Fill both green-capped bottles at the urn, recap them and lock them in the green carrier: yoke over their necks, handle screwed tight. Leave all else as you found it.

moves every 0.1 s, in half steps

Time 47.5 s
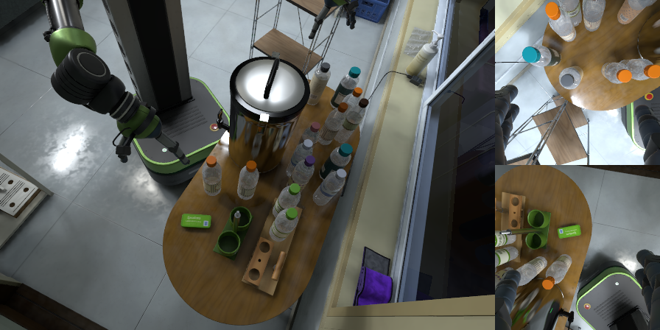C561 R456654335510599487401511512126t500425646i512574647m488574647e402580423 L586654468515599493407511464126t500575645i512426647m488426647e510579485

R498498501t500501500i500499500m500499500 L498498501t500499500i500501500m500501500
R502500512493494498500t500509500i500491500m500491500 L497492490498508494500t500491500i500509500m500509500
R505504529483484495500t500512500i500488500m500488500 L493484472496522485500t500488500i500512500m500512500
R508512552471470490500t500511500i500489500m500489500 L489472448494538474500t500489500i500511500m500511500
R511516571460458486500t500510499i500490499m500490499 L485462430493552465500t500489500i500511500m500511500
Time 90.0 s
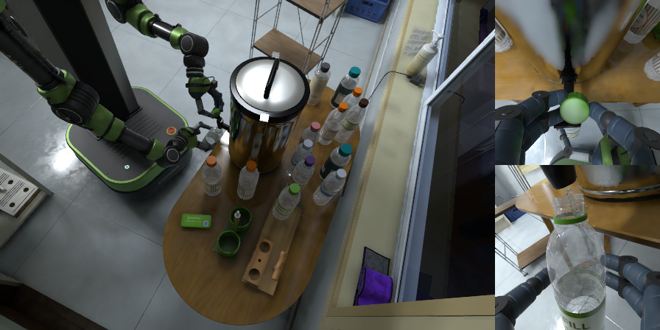C561 R485758422582542540532525409050t500467645i512534646m488534646e387677391 L488713419549582470448500415021t500519644i512480646m488481646e402671503

L472520512
L476526512
L479528509
L487522506
L488510504
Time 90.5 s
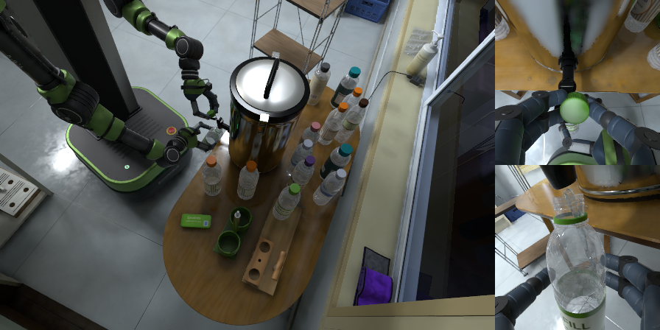C561 R485758422582542540532525409050t500467645i512534646m488534646e387677391 L483719421549582470448500415021t500519644i512480646m488481646e399669507

L473498511
L452496520
L438508529
L441526529
L463554524t500478490m500522490
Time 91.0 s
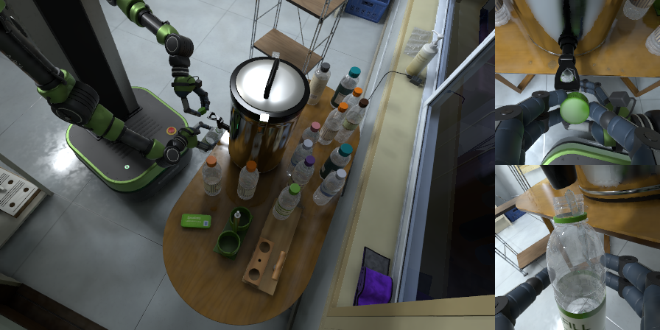C561 R485758422582541540532525409050t500467645i512534646m488534646e387677391 L474720425549582470448500415021t500519644i512480646m488481646e395664516

L490570513
L522558498
L538532487
L534508485
hold
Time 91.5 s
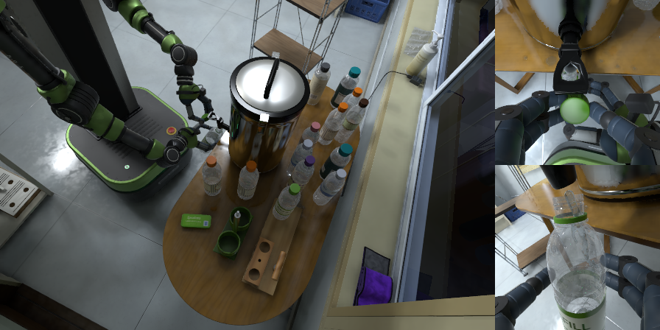C561 R485758422582542540532525409050t500466645i512533646m488534646e387677391 L478730425549582470448500415021t500519644i512481646m488481645e395666511

hold
hold
hold
L500500500
hold
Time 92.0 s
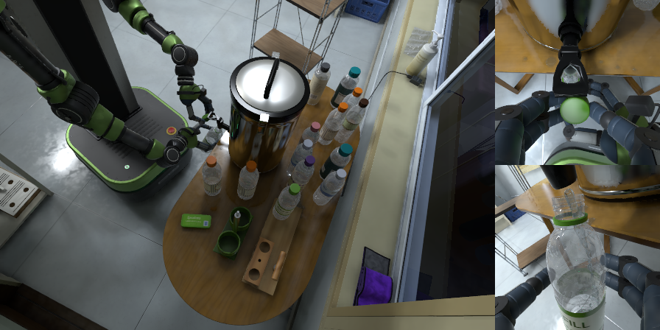C561 R485758422582542540532525409050t500466645i512533646m488534646e387677391 L478730425549582470448500415021t500519644i512481646m488481645e395666511

hold
hold
hold
hold
hold
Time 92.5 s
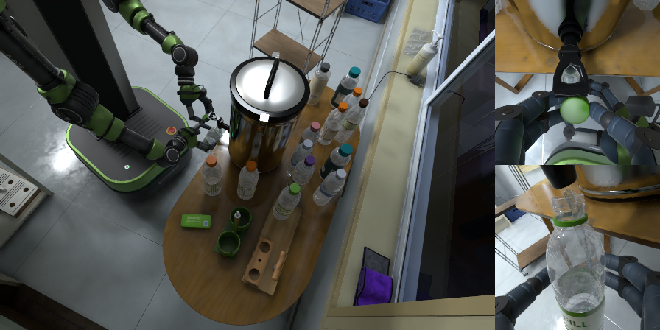C561 R485758422582541540532525409050t500466645i512533646m488534646e387677391 L478730425549582470448500415021t500519644i512481646m488481645e395666511

hold
hold
hold
hold
hold
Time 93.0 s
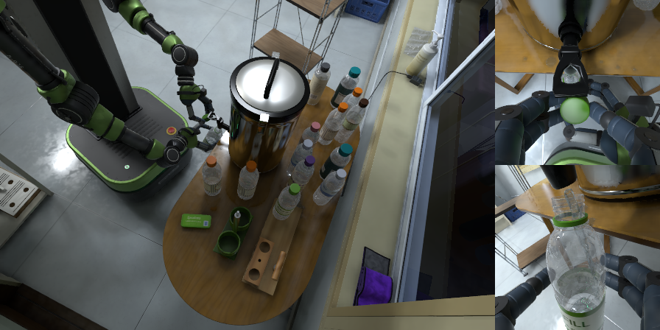C561 R485758422582541540532525409050t500466645i512533646m488534646e387677391 L478730425549582470448500415021t500519644i512481646m488481645e395666511

hold
hold
hold
hold
hold
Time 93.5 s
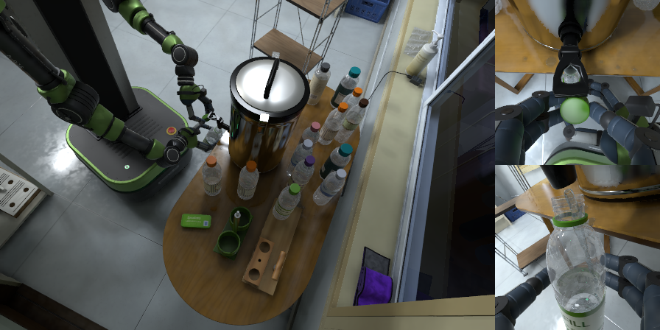C561 R485758422582541540532525409050t500466645i512533646m488534646e387677391 L478730425549582470448500415021t500519644i512481646m488481645e395666511

hold
hold
hold
hold
hold
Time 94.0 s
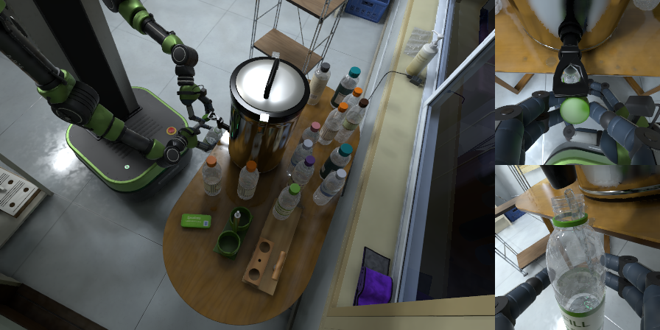C561 R485758422582541540532525409050t500466645i512533646m488534646e387677391 L478730425549582470448500415021t500519644i512481646m488481645e395666511

hold
hold
hold
hold
hold
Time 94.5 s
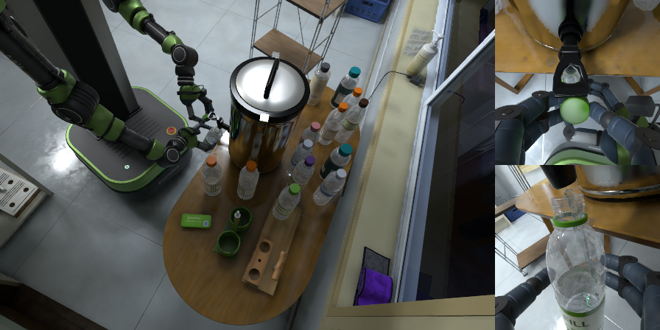C561 R485758422582541540532525409050t500466645i512533646m488534646e387677391 L478730425549582470448500415021t500519644i512481646m488481645e395666511

hold
hold
Lt500478491i500522491
hold
hold
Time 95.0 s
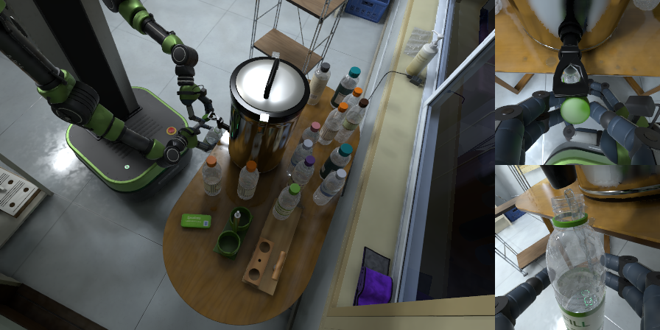C561 R485758422582541540532525409050t500466645i512533646m488534646e387677391 L478730425549582470448500415021t500519644i512481646m488481645e395666511

hold
hold
hold
hold
hold
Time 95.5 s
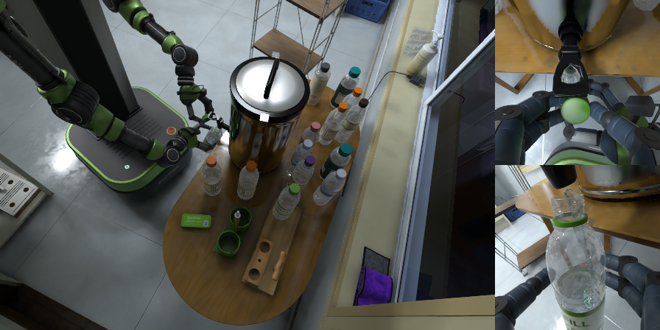C561 R485759422582541540532525409050t500466645i512533646m488534646e387677391 L478730425549582470448500415021t500519644i512481646m488482645e395666511

hold
hold
hold
hold
hold
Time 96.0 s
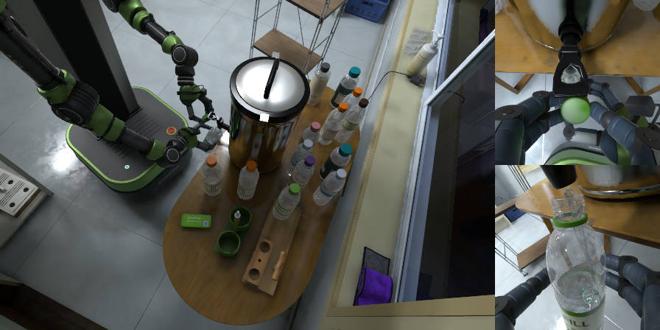C561 R485759422582541540532525409050t500466645i512533646m488534646e387677391 L478730425549582470448500415021t500519644i512481646m488482645e395666511

hold
hold
hold
hold
hold
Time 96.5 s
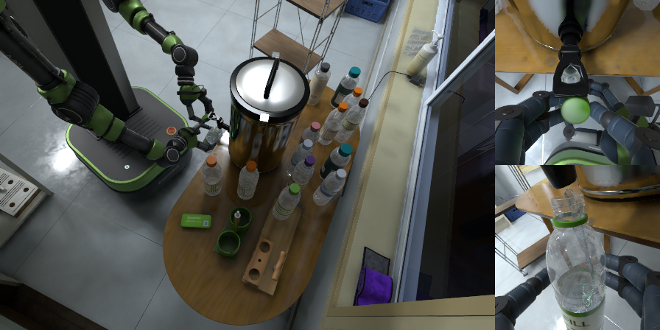C561 R485759422582541540532525409050t500466645i512533646m488534646e387677391 L478730425549582470448500415021t500519644i512481646m488482645e395666511

hold
hold
hold
hold
hold
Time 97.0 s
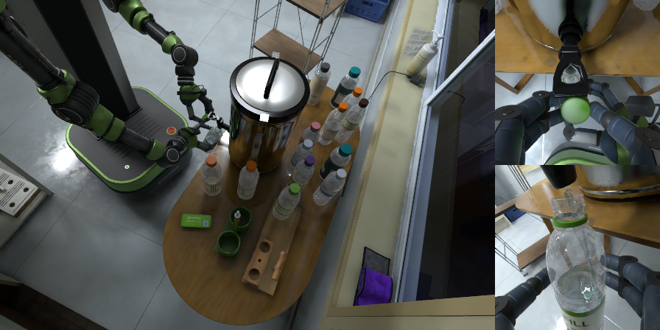C561 R485759422582541540532525409050t500467645i512533646m488534646e387677391 L478730425549582470448500415021t500519644i512481646m488482645e395666511

hold
hold
hold
hold
hold
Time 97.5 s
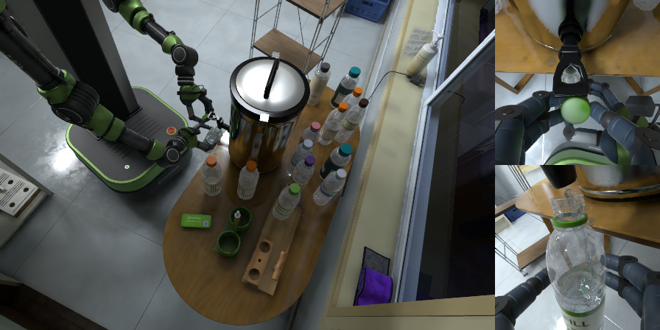C561 R485759422582541540532525409050t500467645i512533646m488534646e387677391 L478730425549582470448500415021t500519644i512481646m488482645e395666511

hold
hold
hold
hold
hold
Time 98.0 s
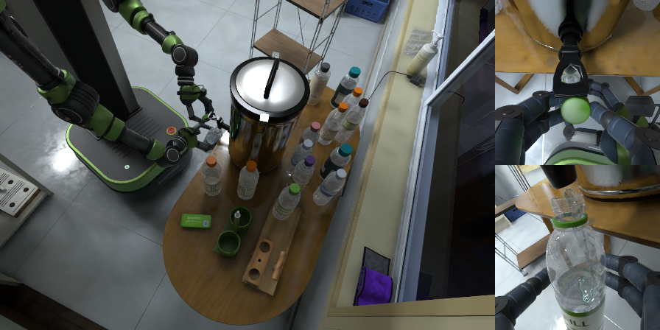C561 R485759422582541540532525409050t500467645i512533646m488534646e387677391 L478730425549582470448500415021t500519644i512481646m488482645e395666511

hold
hold
hold
hold
hold
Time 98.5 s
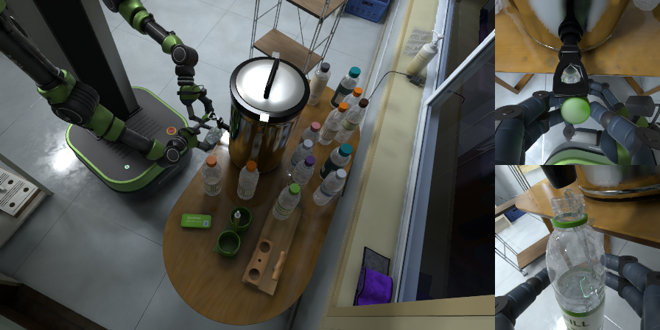C561 R485759422582541540532525409050t500467645i512533646m488534646e387677391 L478730425549582470448500415021t500519644i512481646m488482645e395666511

hold
hold
hold
hold
hold
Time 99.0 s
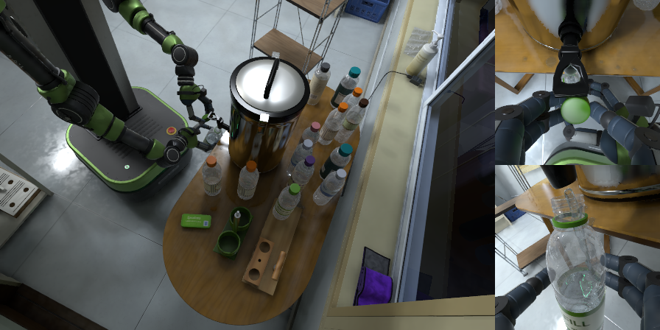C561 R485759422582541540532525409050t500467645i512533646m488534646e387677391 L478730425549582470448500415021t500519644i512481646m488482645e395666511

hold
hold
hold
hold
hold
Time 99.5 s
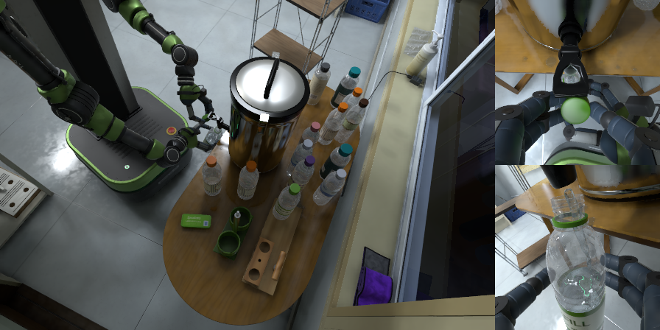C561 R485759422582541540532525409050t500467645i512533646m488534646e387677391 L478730425549582470448500415021t500519644i512481646m488482645e395666511

hold
hold
hold
hold
hold
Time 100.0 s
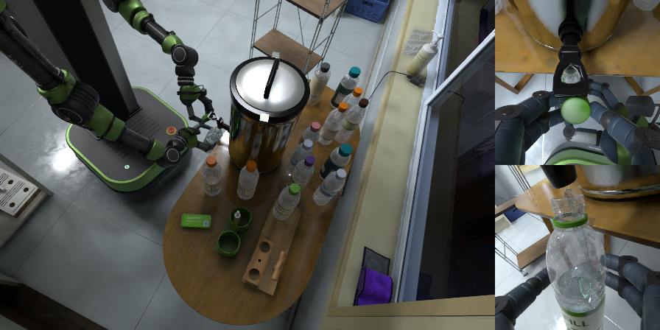C561 R485759422582541540532525409050t500467645i512533646m488534646e387677391 L478730425549582470448500415021t500519644i512481646m488482645e395666511

Rt500517496i500487498m500487498
hold
hold
hold
hold
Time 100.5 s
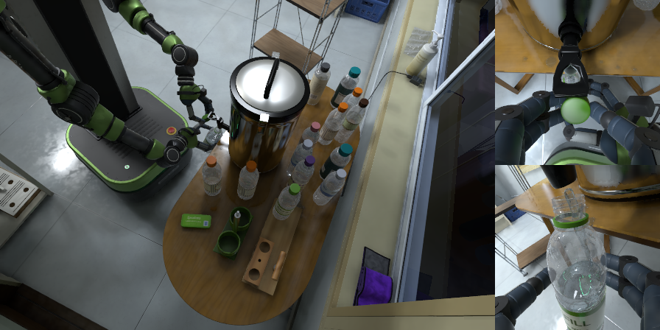C561 R485759422582541540532525409050t500467645i512534646m488535646e387677391 L478730425549582470448500415021t500519644i512481646m488482645e395666511

hold
hold
hold
hold
hold
